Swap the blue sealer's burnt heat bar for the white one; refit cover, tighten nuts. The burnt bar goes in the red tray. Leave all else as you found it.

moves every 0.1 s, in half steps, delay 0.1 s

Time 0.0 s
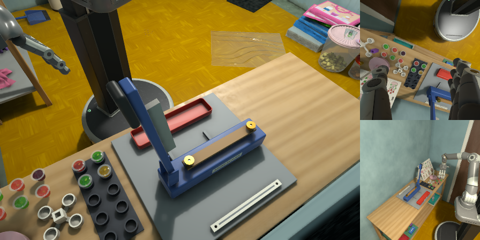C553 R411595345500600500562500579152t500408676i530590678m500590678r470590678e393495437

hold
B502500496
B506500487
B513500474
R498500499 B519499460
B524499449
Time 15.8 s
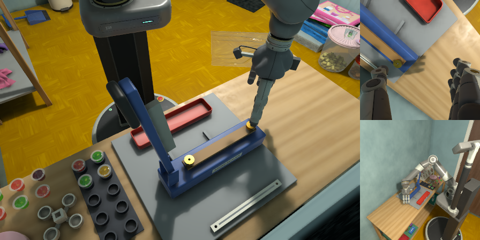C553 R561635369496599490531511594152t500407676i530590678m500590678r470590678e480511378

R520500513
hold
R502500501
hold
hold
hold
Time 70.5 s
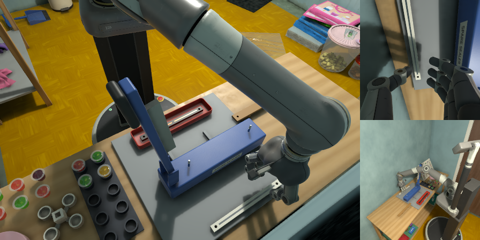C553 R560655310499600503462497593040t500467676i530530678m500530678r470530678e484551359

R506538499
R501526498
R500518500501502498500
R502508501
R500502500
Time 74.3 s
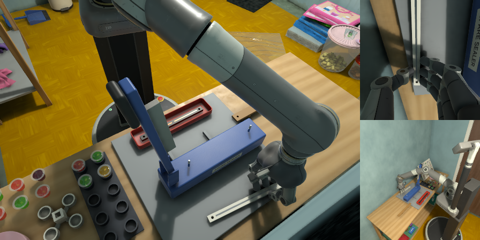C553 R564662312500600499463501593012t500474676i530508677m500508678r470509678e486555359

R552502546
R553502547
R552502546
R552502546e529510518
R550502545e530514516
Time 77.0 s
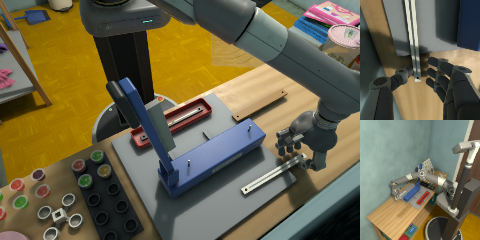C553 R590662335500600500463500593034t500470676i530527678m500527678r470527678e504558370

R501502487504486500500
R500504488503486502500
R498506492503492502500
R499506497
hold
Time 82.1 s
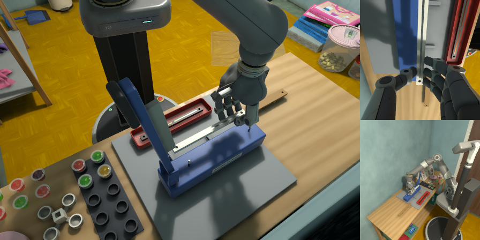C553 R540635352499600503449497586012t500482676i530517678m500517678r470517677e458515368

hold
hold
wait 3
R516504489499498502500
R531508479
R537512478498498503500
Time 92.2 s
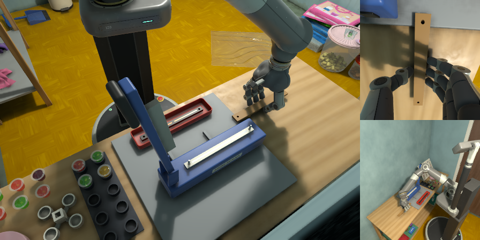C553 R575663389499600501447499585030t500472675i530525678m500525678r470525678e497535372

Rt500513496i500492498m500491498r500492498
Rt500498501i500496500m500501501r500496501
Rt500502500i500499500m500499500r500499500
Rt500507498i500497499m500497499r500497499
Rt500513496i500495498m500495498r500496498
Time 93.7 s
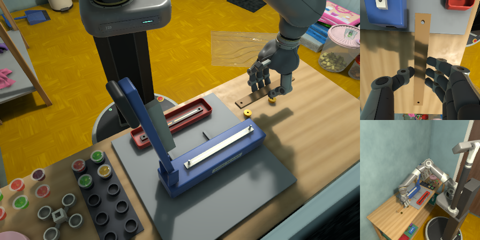C553 R574644388499600501447499585025t500475675i530523678m500524677r470524677e490524374

R435460438
R426482433
R421496430e427488481
R422500428
R422500428
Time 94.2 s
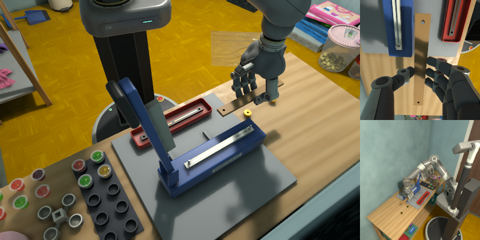C553 R556634372499600501447499585025t500475675i530523678m500524677r470524677e471514372

R422500428
R424500432
R428500434
R434500440e448500493
R443500448
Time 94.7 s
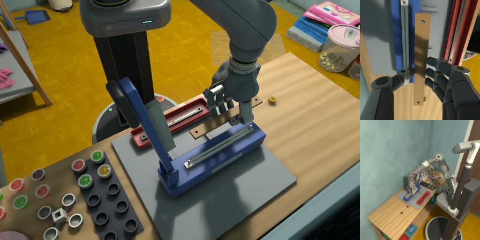C553 R533634351499600501447499585025t500475675i530523678m500524677r470524677e454512370

R452500456
R463502465
R473504476
R483506485
R493504493
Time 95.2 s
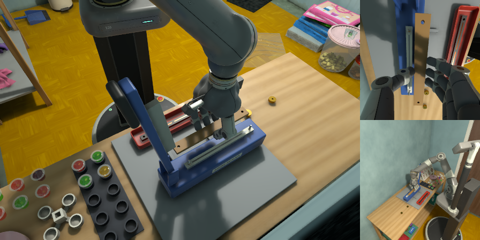C553 R523635341499600501447498585025t500475675i530523678m500524677r470524677e445512369

hold
R500500500
hold
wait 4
R516502489500502500500
R534506479
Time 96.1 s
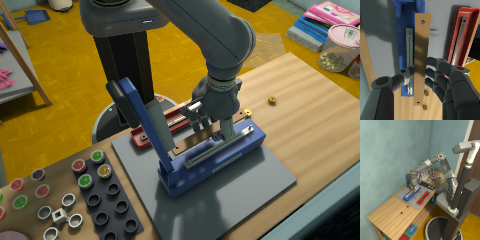C553 R522635341499600501447498585025t500475675i530523678m500524677r470524677e445513368

R540510478
R530514481
R516516489
R507514497
R501508498
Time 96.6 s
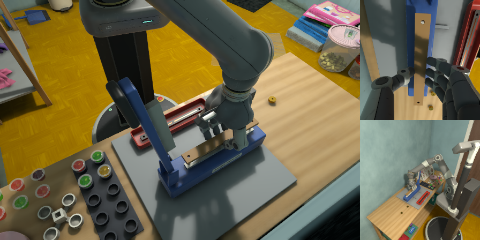C553 R530638336499600501448498585025t500475675i530523678m500524677r470524677e452518365

hold
hold
hold
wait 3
R502502501
R502504501499500502500
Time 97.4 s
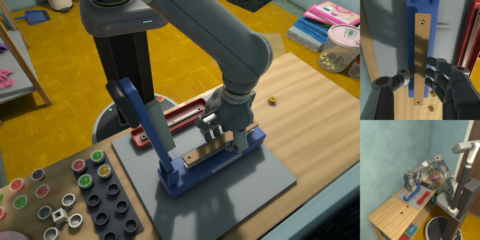C553 R530640336499600501448498585025t500475675i530523678m500524677r470524677e452519364

R502504501
R500502500
R498502499
R497502498t500512496m500495499r500493498
hold
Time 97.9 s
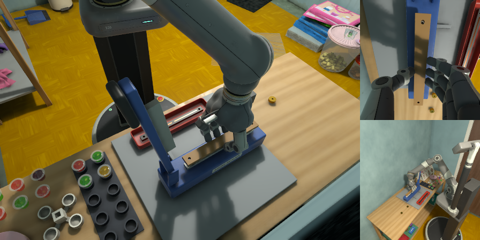C553 R530641336498600501448498585025t500475675i530523678m500524677r470524677e453519364

R499502502
hold
R501502503
R501502503
R502504501
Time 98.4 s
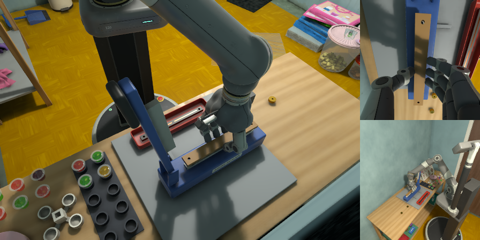C553 R530641336498600501448498585025t500475675i530523678m500524678r470524677e453520364

R501506498
R501508498
R498508499
R498508499
R498506499
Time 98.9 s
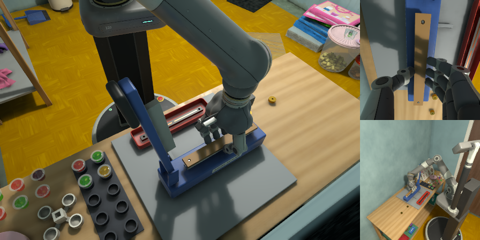C553 R530643336498600501448498585025t500475675i530524678m500524678r470524677e453521363

R497502501
R498502503
hold
R502502501
hold
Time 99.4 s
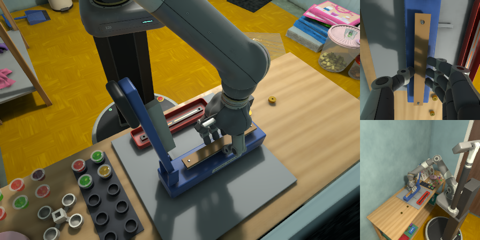C553 R530644336498600501448498585025t500475675i530523678m500524678r470524677e453521363

R503500499
R501500498
R501502498
R500504500
R497504501
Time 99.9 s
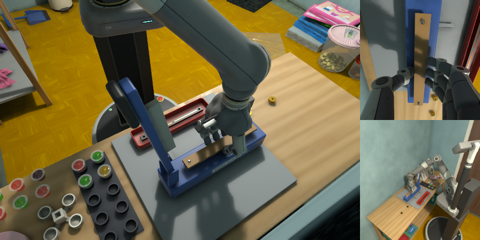C553 R530645336498600501448498585025t500475675i530523678m500524678r470524677e454522363

R497504501
R500504500
hold
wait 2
Rt500506498i500497499m500497499r500497499
Rt500499500i500499500m500499500r500499500
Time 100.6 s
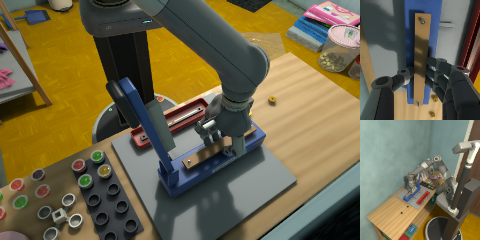C553 R530646336498600501448498585026t500475675i530523678m500524678r470524677e454522363

Rt500498500i500502500m500502500r500502500
Rt500498500i500503500m500503500r500503500
Rt500497500i500504500m500504500r500504500
Rt500497500i500504500m500504500r500504500
Rt500497500
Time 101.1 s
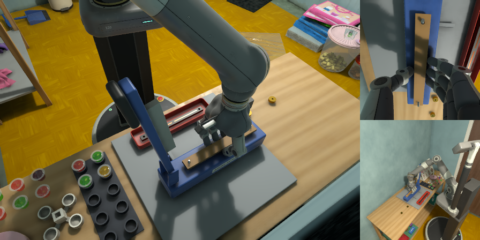C553 R530646336498600501448498585032t500472675i530527678m500527678r470527678e454522363

Rt500497500i500503500m500502500r500502500
Rm500502500
Rt500498500r500501500
R500494500
R500482500e492494502
R499470502
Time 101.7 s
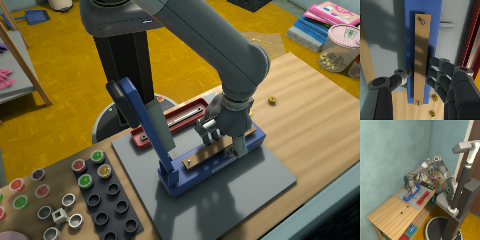C553 R530645336498600501448498585039t500468675i530530678m500530678r470530678e454522363

R497460501
R510460511
R526466526
R546478547500502500500
R562490564500508500500
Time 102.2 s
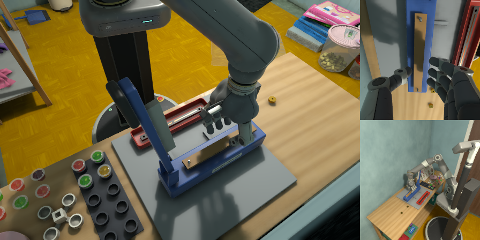C553 R534635339498600501448499586040t500468675i530530678m500531678r470530678e453517366

R570498574502512501500
R571500575502514501500e554506508
R571500575500516500500
R570500576501516498500
R570498576503516499500
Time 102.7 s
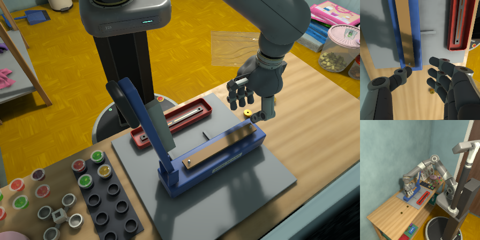C553 R551635358498600501458498591040t500468675i530530678m500531678r470530678e468516369

R571500575503516499500
R571500575503516499500
R570500576503516499500e559516518
R571500575501516498500e560518521
R570500574500516500500e562518524
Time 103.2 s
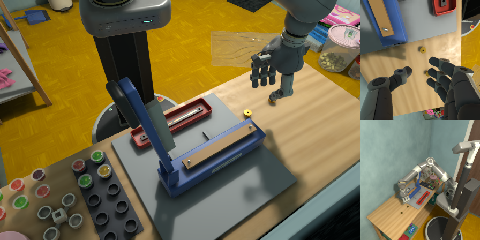C553 R573635381498600504474496597040t500468675i530530678m500531678r470530678e485519374

R565512570502516501500
R558532562503516499500
R541552544501512498500
R521562520501508498500
R506562506
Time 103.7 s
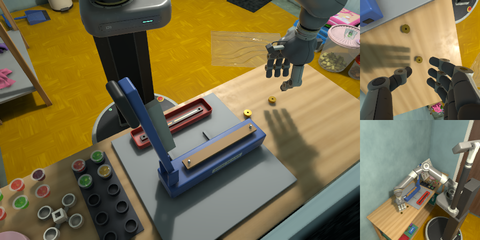C553 R588643397498600505488495599040t500468675i530531678m500531678r470530678e501527380

R500554500
R500542500
R500528500
R498516499
hold
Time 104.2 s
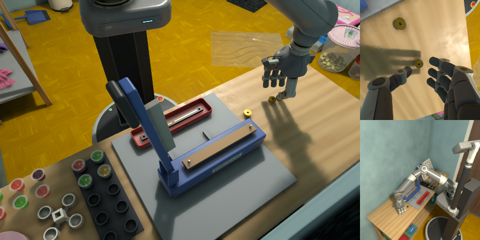C553 R588655397499600505489495599040t500468675i530531678m500531678r470530678e506534379

hold
R500500500
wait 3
R497516501
R498534499499500497500
R498538499
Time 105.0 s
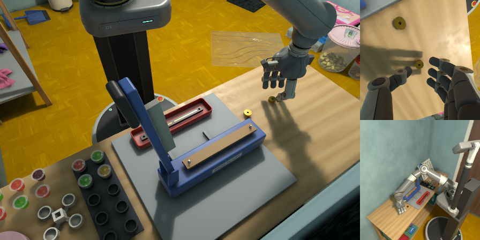C553 R588656397499600505489495599040t500468675i530531678m500531678r470530678e506536379

R498532499
R498524499e504522493
R500518500
hold
hold
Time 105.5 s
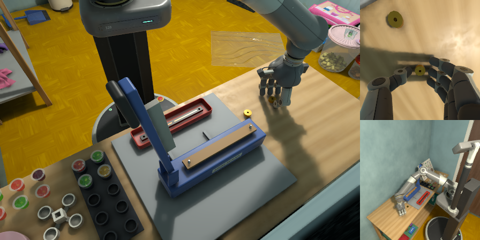C553 R588665397500600505489495599040t500468675i530531678m500531678r470530678e507541378

hold
hold
Rt500503500i500496500m500496500r500497500
Rt500511500i500488500m500488500r500489500
Rr500489500
Rt500502500i500499500m500499500r500499500
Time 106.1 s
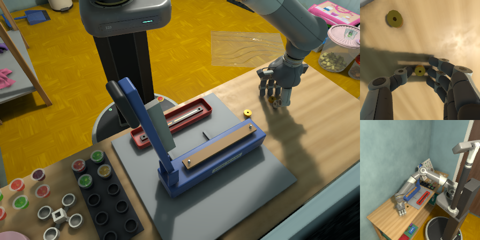C553 R588665397500600505488495599033t500471675i530527678m500527678r470527678e507541378

Rt500503499i500499499m500499499r500499499
Rt500505498m500498499
Rt500507498i500496499m500496499r500496499
R500490500t500505499r500497500
R500476500m500495499
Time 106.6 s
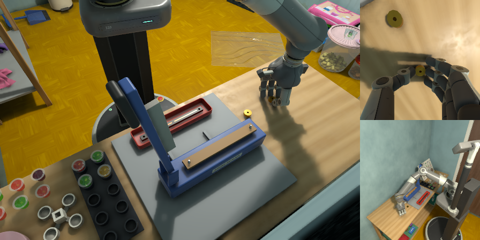C553 R588665397500600505489495599023t500477675i530521677m500523678r470521677e507541378

R498452499
R498430499i500499500m500494498r500499500
R500410500500502500500t500504499
R498400496500504500500
R485404479501506503500
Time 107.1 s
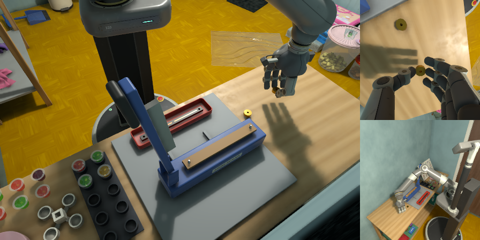C553 R588650397500600505489495599022t500478675i530519677m500523678r470519677e503531379

R468420457501506503500e451456491
R455452432502506501500m500494499
R445482414500506500500
R439496408500506500500
R438500410502506501500
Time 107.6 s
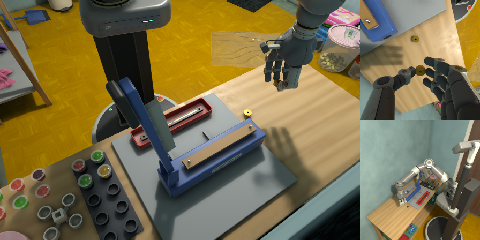C553 R578633383500600505495495600022t500478675i530518677m500524678r470519677e490520376

R440500414501506503500
R446500417499506502500
R453500428e456502480
R456500438500504500500
R464502447
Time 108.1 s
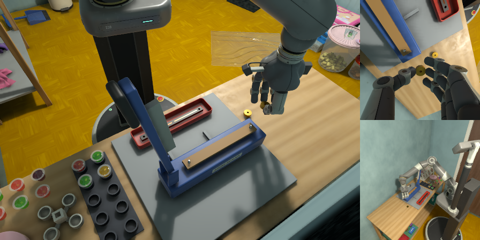C553 R563633360500600505500495600022t500478675i530518677m500523679r470519677e476519370

R473502460i500499500m500493498r500499500
R484504476
R491506485
hold
R498500499
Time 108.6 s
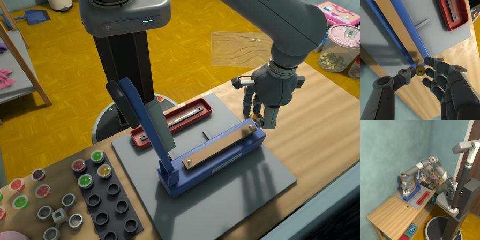C553 R557634350500600505501495600022t500478675i530518677m500523679r470518677e471520367

hold
hold
hold
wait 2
R491510499
R482518498
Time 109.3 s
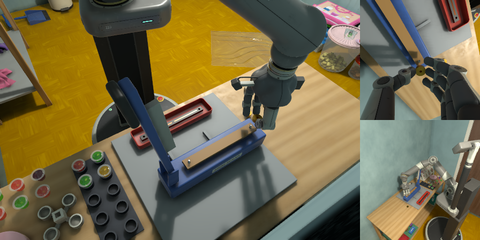C553 R556634350500600505501495600022t500478675i530517677m500523679r470518677e471520367

R484518499
R493514500
hold
hold
hold
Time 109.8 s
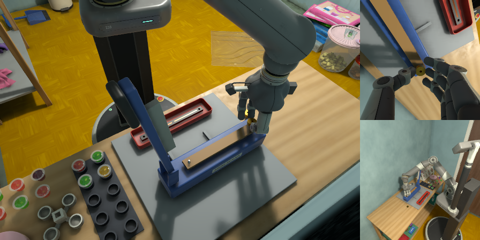C553 R554638350500600505501495600022t500478675i530517677m500523679r470518677e469521366

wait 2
R502502501m500492497
R503504499
R503506499
R501504498
R498502499
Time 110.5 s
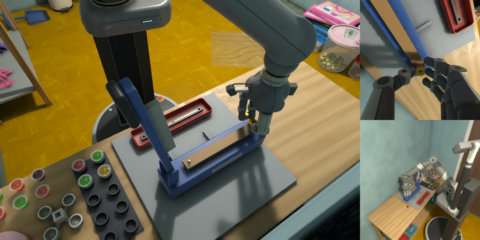C553 R554639350500600505501495600022t500478675i530517677m500523678r470518677e470521366

hold
R497502501
R499502502
R499502502
R500504500
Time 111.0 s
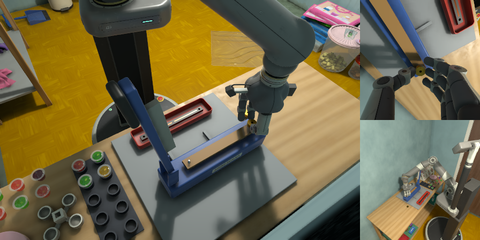C553 R554639350500600505501495600022t500478675i530517677m500523678r470518677e470522366

R500508500
R500508500
R500506500
hold
hold
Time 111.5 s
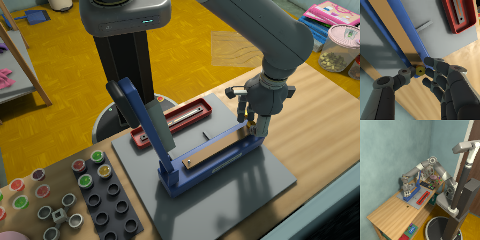C553 R554641350500600505501495600022t500478675i530517677m500523678r470518677e470523366

hold
Rt500502500m500496499
Rt500501500m500499500
Rt500499500i500502500m500502500r500502500
Rt500497500i500503500m500503500r500503500
Rt500496500i500505500m500504500r500505500
Rt500492500i500510501m500507500r500509501
Ri500509501m500505500r500509501
Ri500507501
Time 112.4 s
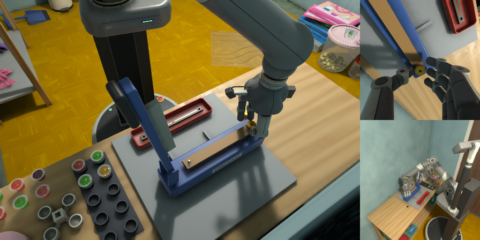C553 R554641350500600505501495600034t500471676i530525677m500529678r470525677e470523366

Rt500497500i500504500r500504500
hold
R500492500
R500478500
R493470512
R482472529
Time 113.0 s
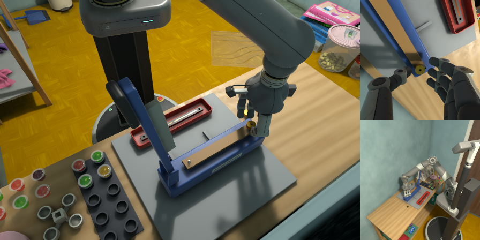C553 R554639350500600505501495600040t500468676i530530678m500530678r470530678e470521366

R485480552499496502500
R500490575500494504500e506480518
R522500589501492506500
R540502588501490506500
R544516577500492504500
